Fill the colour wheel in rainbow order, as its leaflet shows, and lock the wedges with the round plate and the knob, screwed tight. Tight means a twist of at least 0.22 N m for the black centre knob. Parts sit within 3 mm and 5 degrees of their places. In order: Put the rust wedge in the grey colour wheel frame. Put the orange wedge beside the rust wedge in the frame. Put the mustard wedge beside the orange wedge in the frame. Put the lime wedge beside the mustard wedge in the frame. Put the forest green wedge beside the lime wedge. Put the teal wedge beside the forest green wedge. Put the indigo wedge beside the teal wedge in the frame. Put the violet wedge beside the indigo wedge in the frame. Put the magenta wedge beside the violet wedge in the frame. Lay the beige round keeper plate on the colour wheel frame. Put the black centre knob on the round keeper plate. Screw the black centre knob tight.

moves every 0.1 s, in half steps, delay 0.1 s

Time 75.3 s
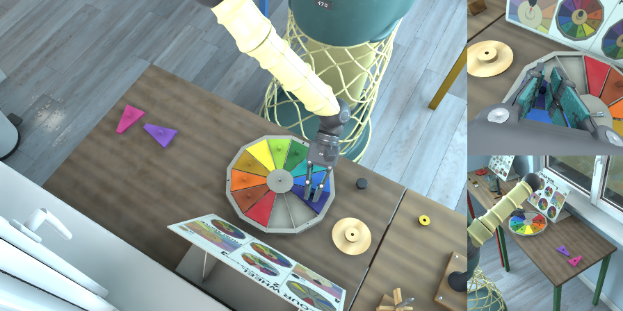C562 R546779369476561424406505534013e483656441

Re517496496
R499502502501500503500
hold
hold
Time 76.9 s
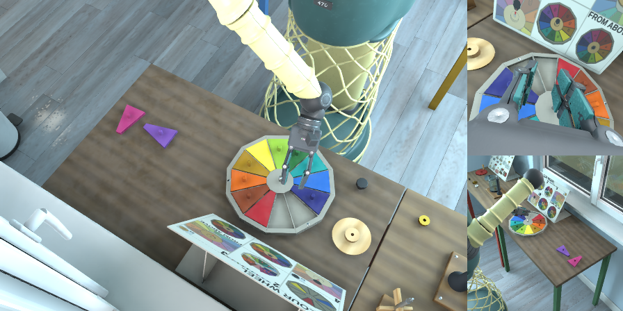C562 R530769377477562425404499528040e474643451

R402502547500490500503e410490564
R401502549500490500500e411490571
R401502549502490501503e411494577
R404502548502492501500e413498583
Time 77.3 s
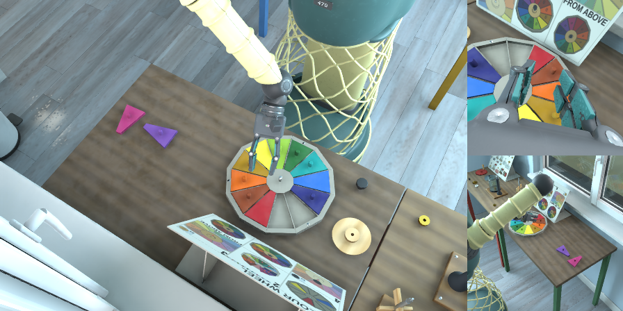C562 R506769389484563424402499520047e449640470

R402502547503492499503e414498590
R402502547503490499500e421498595
R401504549502490501503e423502600
R401502549500490500500e430502605
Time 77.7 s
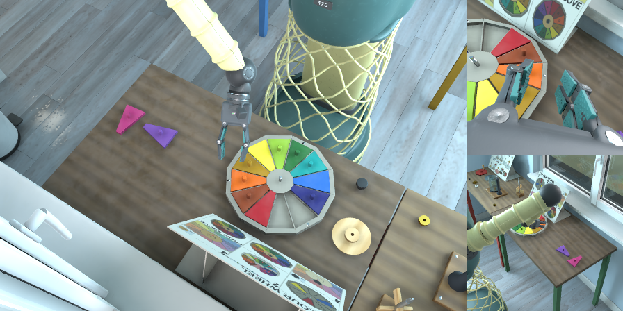C562 R487770399490564424401500513053e435640485

R404502548500490500503e432504610
R404502548502490501500e441508609
R404502548502492501504
R404502548503492499500
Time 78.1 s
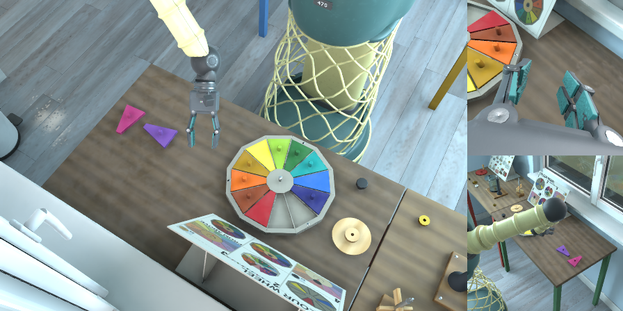C562 R466770410495564423400500506060e420641509

R404502548503490499503
R401502549502490501500e466518611
R406504547502490501500e473518604
R417506541502492501500e479522591
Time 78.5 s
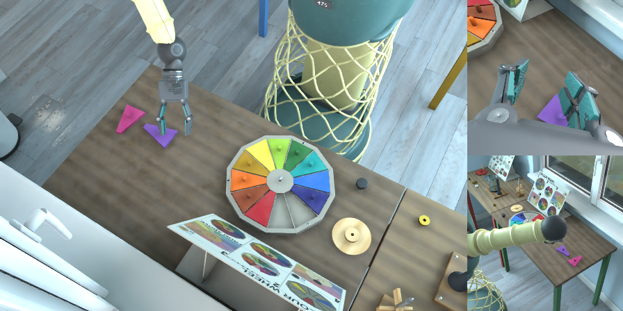C562 R444771420501565424400500498064e410645535

R434510533502494501503e484524569
R456512521500496500500e488520543
R478512510e494514519
R494506504e498506506
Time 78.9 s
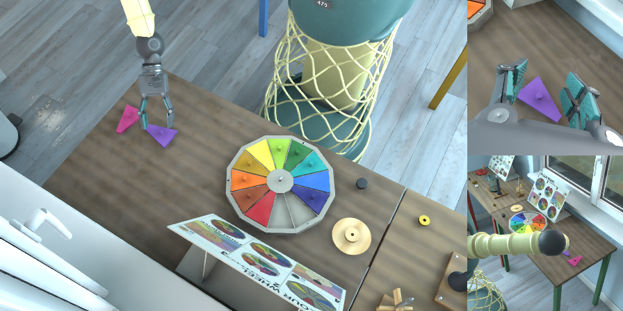C562 R432773427505565424400500494067e406650551

Re500498500
hold
hold
hold
hold
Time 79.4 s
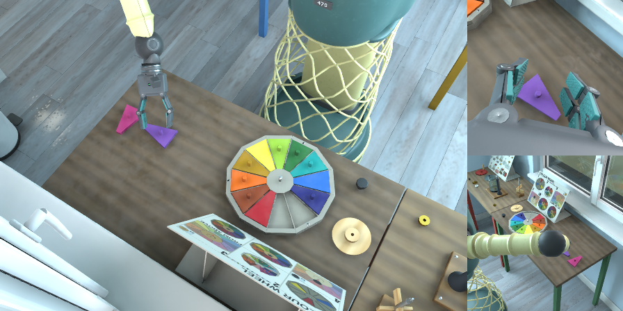C562 R431774427505565424400500494067e406651552

R502498496
hold
hold
hold
R502512501500500500479
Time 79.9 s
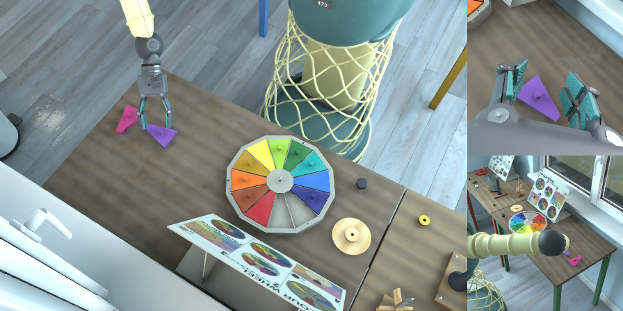C562 R432773426505565424400500494067e406651551

R502528501500500500467
R499536502
R499536502500500500476
R502526501
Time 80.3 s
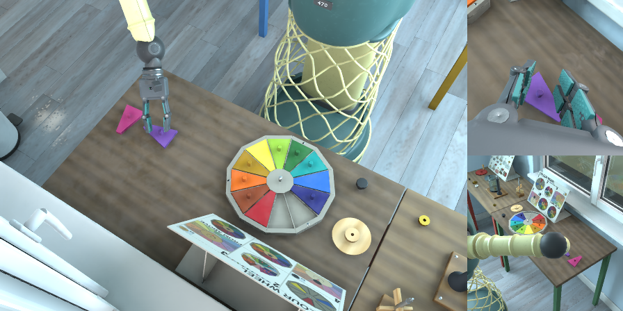C562 R432779427505565425400500494034e404656550

R502518501
R502510501
hold
hold
